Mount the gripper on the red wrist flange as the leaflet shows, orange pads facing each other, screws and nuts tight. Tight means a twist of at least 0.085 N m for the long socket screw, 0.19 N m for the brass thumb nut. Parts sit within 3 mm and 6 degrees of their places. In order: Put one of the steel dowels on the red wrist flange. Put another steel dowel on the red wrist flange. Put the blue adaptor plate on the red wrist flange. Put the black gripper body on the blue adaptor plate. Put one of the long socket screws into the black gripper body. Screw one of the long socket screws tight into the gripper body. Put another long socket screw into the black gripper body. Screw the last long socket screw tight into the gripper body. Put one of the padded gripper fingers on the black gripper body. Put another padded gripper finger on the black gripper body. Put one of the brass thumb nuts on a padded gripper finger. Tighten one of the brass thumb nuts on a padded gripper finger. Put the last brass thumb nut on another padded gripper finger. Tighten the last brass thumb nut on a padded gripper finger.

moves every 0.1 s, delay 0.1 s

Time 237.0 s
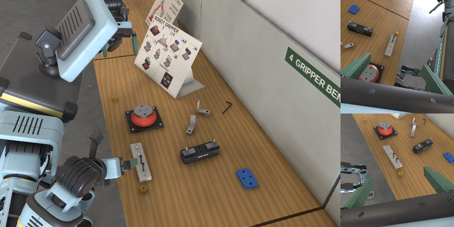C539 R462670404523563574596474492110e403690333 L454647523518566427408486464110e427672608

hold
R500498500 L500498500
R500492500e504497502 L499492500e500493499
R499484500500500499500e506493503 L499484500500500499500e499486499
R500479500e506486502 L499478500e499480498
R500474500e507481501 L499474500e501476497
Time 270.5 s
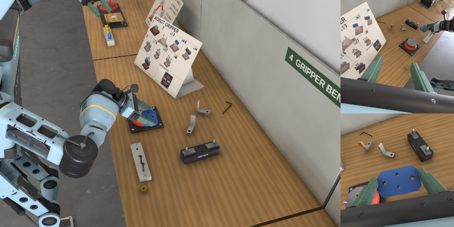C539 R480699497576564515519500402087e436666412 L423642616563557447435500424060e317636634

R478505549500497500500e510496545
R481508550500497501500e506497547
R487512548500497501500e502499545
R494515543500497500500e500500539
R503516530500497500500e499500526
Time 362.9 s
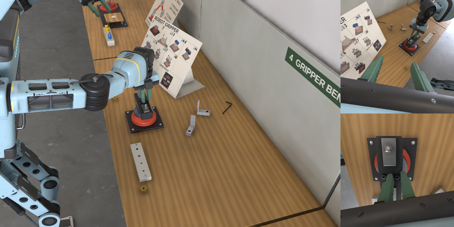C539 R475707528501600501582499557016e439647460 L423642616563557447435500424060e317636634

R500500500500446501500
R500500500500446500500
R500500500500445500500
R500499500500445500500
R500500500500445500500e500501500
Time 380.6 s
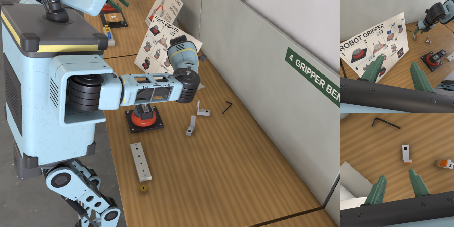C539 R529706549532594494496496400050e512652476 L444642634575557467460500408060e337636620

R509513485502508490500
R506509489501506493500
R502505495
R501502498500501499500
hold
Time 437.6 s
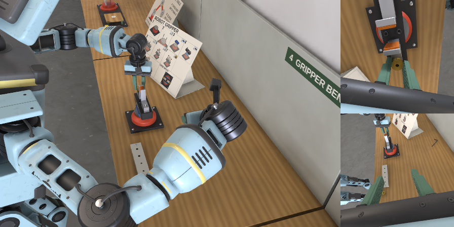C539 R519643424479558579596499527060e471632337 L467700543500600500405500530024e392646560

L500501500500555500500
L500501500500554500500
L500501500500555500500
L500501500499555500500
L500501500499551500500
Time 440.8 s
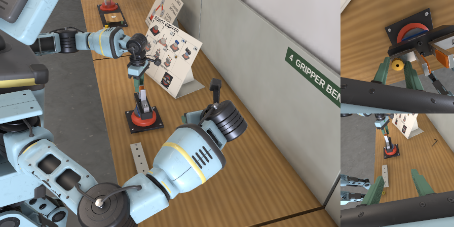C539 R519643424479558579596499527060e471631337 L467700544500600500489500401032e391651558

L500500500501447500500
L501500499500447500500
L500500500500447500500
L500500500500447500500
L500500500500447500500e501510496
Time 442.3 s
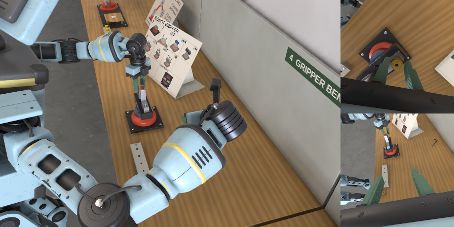C539 R519643424479558579596499527060e471631337 L467700544500600500559500581032e392661553

hold
L500500500500500500500
hold
L501500501500504500500
L500500501500523500500
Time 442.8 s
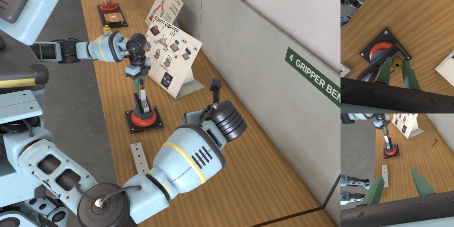C539 R519643424479558579596499527060e471631337 L467700543500600500559500581024e392661553

L500500501500543500500
L500500501500552500500
L500500501500553500500
L500500501500553500500
L500500501500553500500
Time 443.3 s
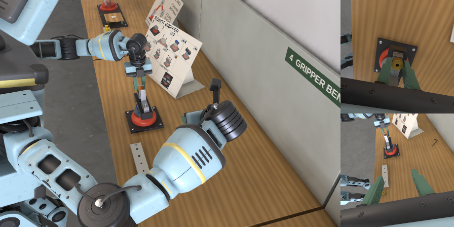C539 R519643424479558579596499527060e471631337 L467700543500600500600500509024e392657556

L500500501500554500500
L500501501500554500500
L500501501500553500500
L500501501500553500500
L500501501500553500500
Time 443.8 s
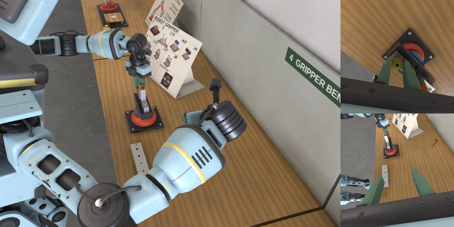C539 R519643424479558579596499527060e471631337 L467700543499600500568501426024e392653557

L500501501500554500500
L500501500500553500500
L500501500499553500500
L500501500499554500500
L500501500499554500500
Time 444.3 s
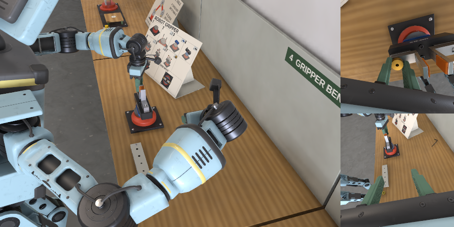C539 R519643424479558579596499527060e471631337 L467700543499600500473500404024e392650558

L500501500499553500500
L500501500499553500500
L500501500500553500500
L500501500500554500500
L500501500499554500500
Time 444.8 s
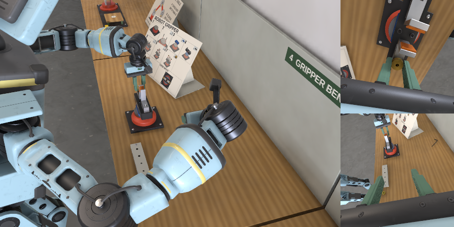C539 R519643424479558579596499527060e471631337 L467700544500600501404500472024e392647559

L500501500499554500500
L500501500500554500500
L500501500500555500500
L500500500500555500500
L500500500500554500500
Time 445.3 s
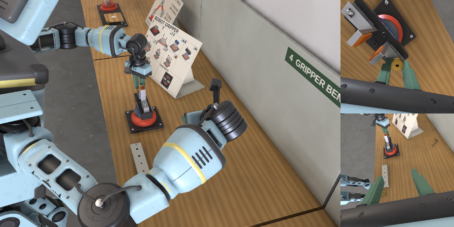C539 R519643424479558579596499527060e471631337 L467700543500600500433500574024e392645560

L500500500500554500500
L500500500500551500500
L500500500500533500500
hold
hold
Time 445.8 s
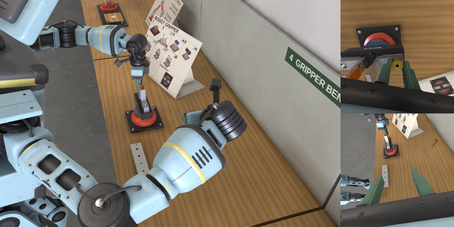C539 R519643424479558579596499527060e471631337 L467700543500600500505500600024e392644560

hold
L500500500500500500510
L500500500500500500508
hold
hold
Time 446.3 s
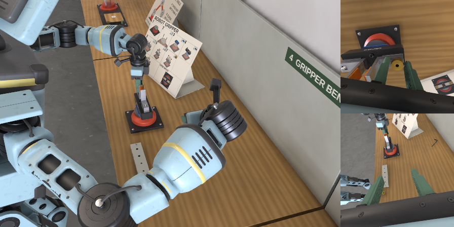C539 R519643424479558579596499527060e471631337 L467700543500600500506500600032e392644560

L500500500500489500500
L500500500500469500500
L500500500500455500500
L500500500500450500500
L500500500500450500500
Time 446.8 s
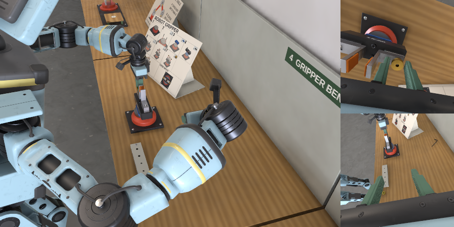C539 R519643424479558579596499527060e471631337 L467700543500600500448500586032e392644560

L500501500500450500500e499507499
L500501500500449500500
L500500500500450500500
L500499500500450500500
L500500500500450501500
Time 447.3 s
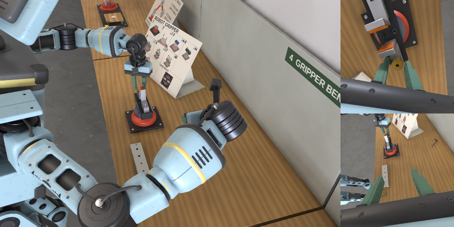C539 R519643424479558579596499527060e471631337 L467700544500600500400500507032e391647559

L500500500500450501500
L500500500501450500500
L500500500501450500500
L500500500500450500500
L500496500500461500500
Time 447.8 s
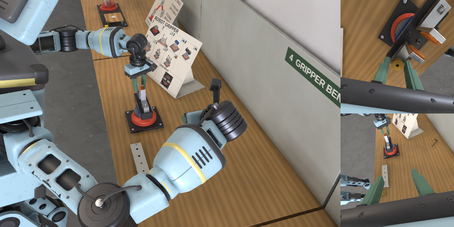C539 R519643424479558579596499527060e471631337 L467700544499600500437500422032e392649559

L500489500500480500500
L500480500500490500500
L499474500500489500500
L500469500500487500500
L500469500500486500500
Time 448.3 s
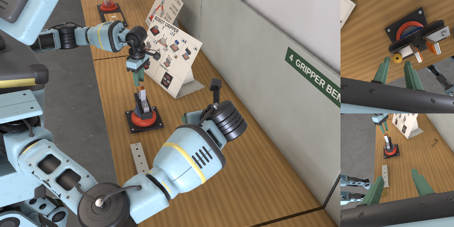C539 R519643424479558579596499527060e471631337 L467689543500600500464500407032e392644559

L500473500500488500500
L500480500500491500500
L500487500500494500500
hold
hold
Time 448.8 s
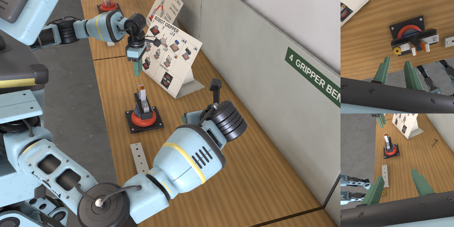C539 R519643424479558579596499527060e471631337 L467679543500600500478500402032e393640559

hold
B499498500
B494493500
B488486501
B482479501
R499500496501500500500 B477473501
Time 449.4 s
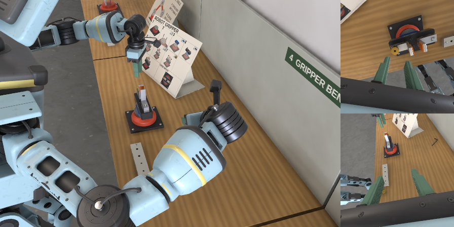C539 R519643421479558578596499527060e471631333 L466680540500600499478499402032e392640556

R500500497 B474469501
L500499499 B473468501
B474469501
B476472501
B480476501
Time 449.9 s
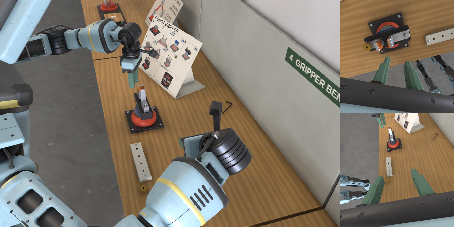C539 R516643399478558579596499527060e469631312 L463679518500600500479500402032e390640534

R500500502 B485482500
B491489500
hold
hold
L501507493497502498518 B500500500
